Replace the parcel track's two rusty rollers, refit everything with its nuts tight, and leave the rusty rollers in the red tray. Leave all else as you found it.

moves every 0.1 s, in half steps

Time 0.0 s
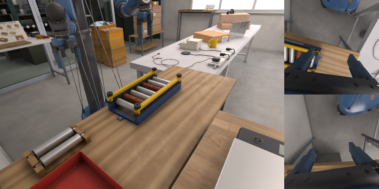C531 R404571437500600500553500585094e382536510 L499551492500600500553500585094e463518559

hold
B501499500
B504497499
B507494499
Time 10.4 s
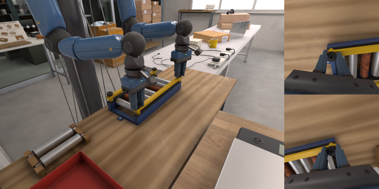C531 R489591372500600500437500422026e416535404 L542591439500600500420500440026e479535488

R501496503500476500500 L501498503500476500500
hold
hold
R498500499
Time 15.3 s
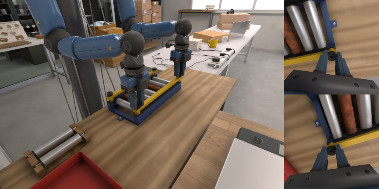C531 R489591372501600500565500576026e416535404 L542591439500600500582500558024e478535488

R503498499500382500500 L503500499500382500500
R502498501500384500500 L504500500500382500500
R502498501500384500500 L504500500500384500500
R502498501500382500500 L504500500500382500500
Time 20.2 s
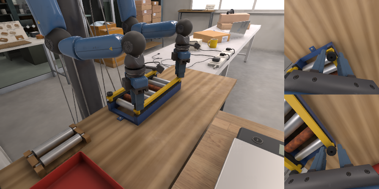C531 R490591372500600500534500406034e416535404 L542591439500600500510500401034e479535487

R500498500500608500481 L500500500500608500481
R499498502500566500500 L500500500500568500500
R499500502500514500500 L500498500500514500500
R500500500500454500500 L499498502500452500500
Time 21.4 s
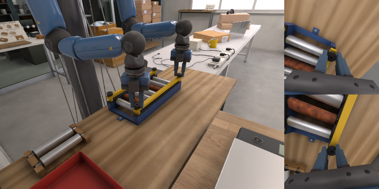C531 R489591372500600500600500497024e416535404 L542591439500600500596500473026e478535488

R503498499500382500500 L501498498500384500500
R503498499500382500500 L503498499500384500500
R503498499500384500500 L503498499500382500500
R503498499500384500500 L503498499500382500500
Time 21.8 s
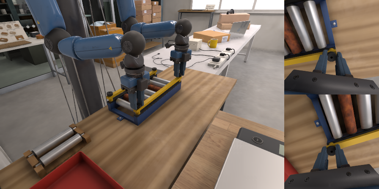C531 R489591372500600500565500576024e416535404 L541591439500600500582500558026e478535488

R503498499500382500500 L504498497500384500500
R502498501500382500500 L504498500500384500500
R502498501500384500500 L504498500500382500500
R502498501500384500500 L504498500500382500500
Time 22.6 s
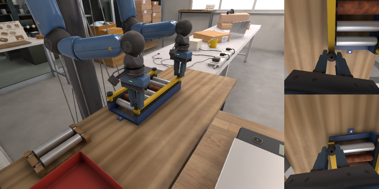C531 R489591372500600500412500547024e416535404 L541591439499600500426500567026e478535488

R502498501500382500500 L505498503501382498500
R502498501500384500500 L503498504501384498500
R501498503500384500500 L503498504503382499500
R501498503500382500500 L503498504502382501500
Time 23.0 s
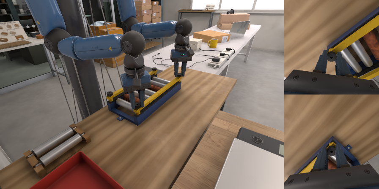C531 R489591372500600500408500461024e416535404 L542591439500600500401500484026e478535488

R501498503500390500510 L503498504500392500510
R501498503500432500500 L503498504500432500508
R501498503500476500500
L501498503502496501500
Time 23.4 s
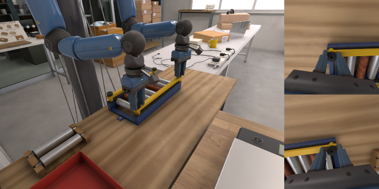C531 R490591372500600500441500419034e416535404 L542591439500600500423500436026e478535488

hold
L501498503500500500500
hold
R498500499
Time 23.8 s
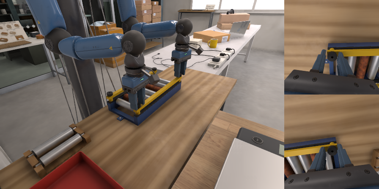C531 R490591372500600500441500419034e416535404 L542591439500600500423500436034e479535488

hold
hold
hold
hold
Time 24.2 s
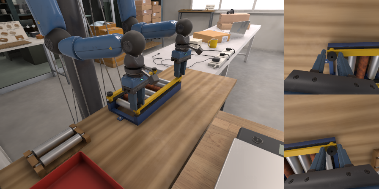C531 R489591372500600500441500419034e416535404 L542591439500600500423500436034e479535488

R500498500500550500500 L499500502500550500500
R500498500499600502500 L499500502500600500500
R500500500499616502500 L500500500500616500500
R500500500500616500500 L500498500500616500500
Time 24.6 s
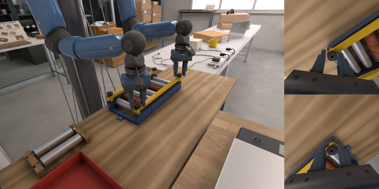C531 R489591372499600500403500477034e416535403 L542591439500600500400500502034e479535488

R500500500500616500500 L500498500500616500500
R500500500500618500500 L500500500500618500500
R500498500500616500500 L500500500500618500500
R500498500500616500500 L500500500500618500500
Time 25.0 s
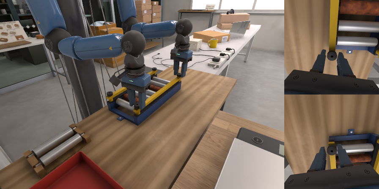C531 R490591372500600500421500562034e416535404 L542591439500600500439500579034e479535488

R499500502500616500500 L500500500500616500500
R499500502500618500500 L500500500500616500500
R500500500500618500500 L500498500500616500500
R500500500500616500500 L499498502500618500500
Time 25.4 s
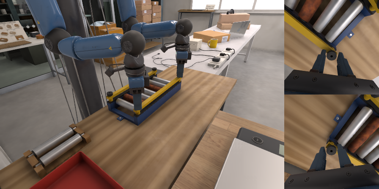C531 R490591372500600500500500600034e416535404 L542591439500600500524500597034e479535488

R500500500500616500500 L499500502500618500500
R500498500500618500500 L500500500500616500500
R500498500500618500500 L500500500500616500500
R500500500500616500500 L498500499500616500500
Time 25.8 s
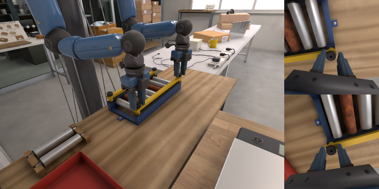C531 R490591372500600500578500563034e416535404 L542591439500600500591500542034e478535488

R500500500500616500500 L498500499500618500500
R500500500500618500500 L500498500500618500500
R500500500500618500500 L500498500500616500500
R500498500500616500500 L500500500500616500500
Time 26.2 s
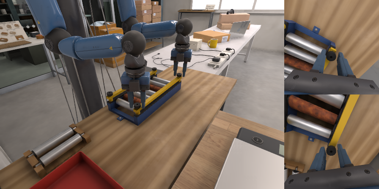C531 R490591372500600499598500478034e416535404 L542591439500600500590500456034e479535488

R500498500501616498500 L500500500500618500500
R500500500501616498500 L500500500500618500500
R497500501500618500500 L500498500500616500500
R499500502500618500500 L500498500500616500500
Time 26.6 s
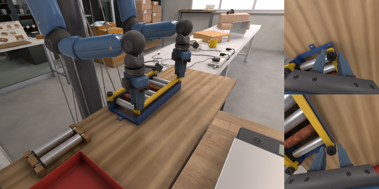C531 R489591372500600500544500410034e416535404 L542591439499600500521500402034e479535487

R500500500500616500500 L500500500498618499500
R500500500500608500481 L500500500498610499481
R500498500500566500500 L499500502500566500500
R500498500500514500500 L499500502500514500500
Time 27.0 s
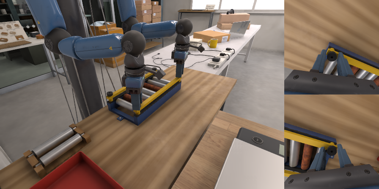C531 R490591372500600500484500401034e416535404 L542591439500600500460500408031e479535487

R500500500500454500500 L500500500500452500500
R500500500500406500500 L501498503501404498500
R500500500500388500500 L502498501501386498500
R500498500500384500500 L502498501502384501500
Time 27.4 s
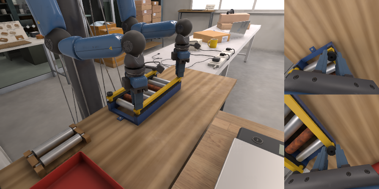C531 R489591372500600500550500414025e416535404 L542591439500600500528500404025e478535488

R500498500500382500500 L500498500500384500500
R500498500500382500500 L500498500500382500500
R500498500500384500500 L500498500502382501500
R500498500500382500500 L502498501500384500500
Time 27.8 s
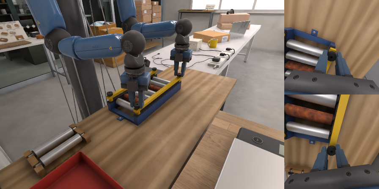C531 R489591372500600500599500485025e416535404 L542591439500600500593500462025e478535488

R501498498500382500500 L502498501500384500500
R503498499500384500500 L503498499500382500500
R503498499500384500500 L503498499500382500500
R503498499500382500500 L503498499500384500500
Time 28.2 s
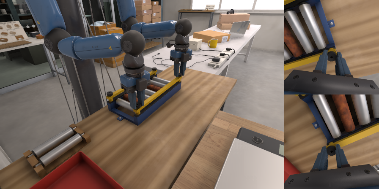C531 R489591372500600500573500568025e416535404 L542591439500600500588500548025e478535488

R503498499500382500500 L503498499500384500500
R503498499500384500500 L503498499500382500500
R502498501500384500500 L503498499500382500500
R502498501500382500500 L504498500500384500500
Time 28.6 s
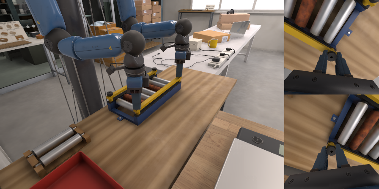C531 R489590372500600500493500600025e416535404 L541591439500600500517500599025e478535488

R502498501500382500500 L504498500500384500500
R502498501500384500500 L504498500500382500500
R502498501500384500500 L504498500501382498500
R502498501500382500500 L504498502501382498500
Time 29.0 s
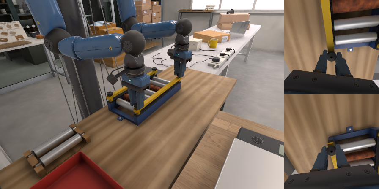C531 R489590372500600500417500556025e416535404 L541591439500600500434500575025e479535488

R502498501500382500500 L504498502501384498500
R502498501500384500500 L504498502501384498500
R501498503500384500500 L504498502501382498500
R501498503500382500500 L504498502500382500500
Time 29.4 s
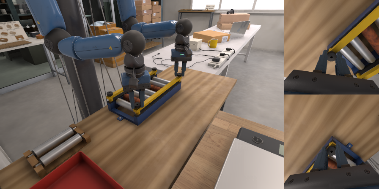C531 R489590372500600500404500471025e416535404 L542591439500600500400500495025e479535487

R501498503502382501500 L503498504500384500500
R501498503502392501510 L503498504501392498510
R501498503500432500509 L501498503501432498509
R499498502500476500500 L501498503500476500500
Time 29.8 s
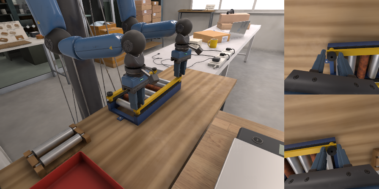C531 R490590372500600500441500419035e416535404 L542590439500600500423500437035e478535488

hold
R500500500500500500500
hold
hold
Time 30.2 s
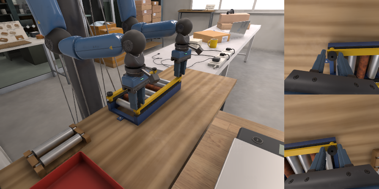C531 R490590372500600500441500419034e416535404 L542590439500600500423500436034e479535488

hold
hold
hold
R500500500500550500500 L500500500500548500500
R500500500500600500500 L500500500500598500500
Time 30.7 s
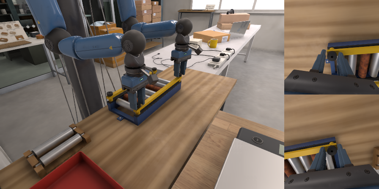C531 R490590372500600500429500429034e416535404 L542590439500600500414500449034e479535488

R500500500500616500500 L500498500500616500500
R500500500500616500500 L500498500500618500500
R500500500500616500500 L500500500500616500500
R500500500500618500500 L500500500500616500500
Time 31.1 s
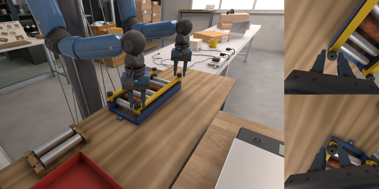C531 R490590372500600500401500510034e416535404 L542590439500600500406500534034e479535488

R497498501500618500500 L500500500500618500500
R497498501500618500500 L500500500500618500500
R500500500500616500500 L500500500500616500500
R500500500500616500500 L500498500500616500500
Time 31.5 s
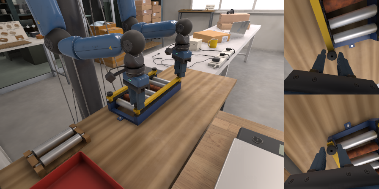C531 R489590372500600500446500584034e416535404 L542590439500600500468500595034e479535488

R500500500500618500500 L499498502500618500500
R500500500500618500500 L499500502500618500500
R500500500500616500500 L500500500500616500500
R500500500500616500500 L500500500500616500500
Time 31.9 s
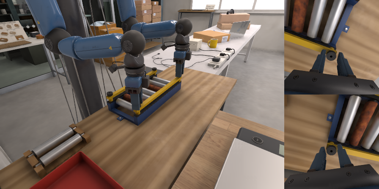C531 R490590372500600500532500595034e416535404 L542590439500600500554500584034e478535488

R500500500500618500500 L500500500500618500500
R500500500500610500481 L500500500500610500481
R500498500500566500500 L500498500500568500500
R500498500500514500500 L500498500500514500500
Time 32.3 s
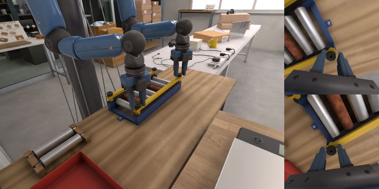C531 R490591372500600500587500549034e416535404 L542590439500600500597500525032e478535488

R500500500501454498500 L500500500500452500500
R502500501501406498500 L503500499500404500500
R502500501500386500500 L503500499500386500500
R502500501500382500500 L502498501501382498500
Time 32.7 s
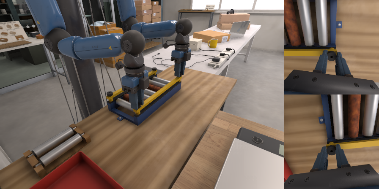C531 R489590372500600500546500589025e416535404 L542590439500600499567501574025e478535488

R500500500500382500500 L502498501501382498500
R500500500500384500500 L502498501500382500500
R500500500500384500500 L502498501500382500500
R500500500500382500500 L504498502502382501500
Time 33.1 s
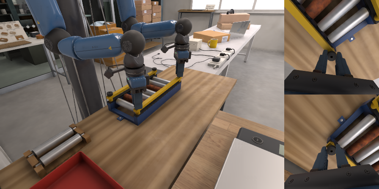C531 R489590372500600500460500592025e416535404 L542590439500600499483501599025e478535488

R500500500500382500500 L504498502502382501500
R500500500500384500500 L504498502501382498500
R500500500500384500500 L504498502501382498500
R500500500500382500500 L504498502502382501500
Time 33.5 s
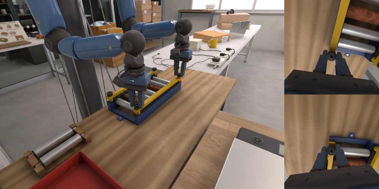C531 R489590372500600501403500526025e416535404 L542590439500600499413500549025e478535488

R500500500500382500500 L504498502502382501500
R502498501500384500500 L502498501501384498500
R502494501500384500500 L502494501501384498500
R500490500500390500500 L502492501500390500500
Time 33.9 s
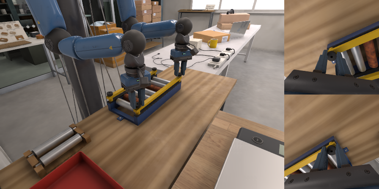C531 R489590372499600500419500441025e416535403 L542590439500600500407500462025e479535488

R502492501500432500500 L502494501500432500500
R500498500500478500500
hold
L498498499500500500500
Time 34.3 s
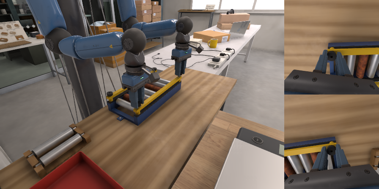C531 R490589372499600500441500419025e417535403 L542589439500600500423500436025e479535488

hold
L499500502
hold
R498494499500506500500 L501496503500510500500
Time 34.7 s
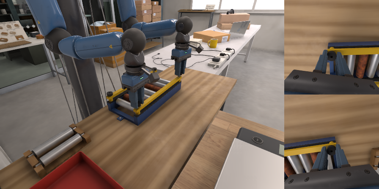C531 R489589372499600500440500420025e417535403 L542589439500600500422500437025e479535488

R496486495500520500500 L504486505500528500500
R487484482500538500500 L516486517500552500500
R474492462500554500500 L530492533500576500500
R466498451500564500500 L538498544500586500500
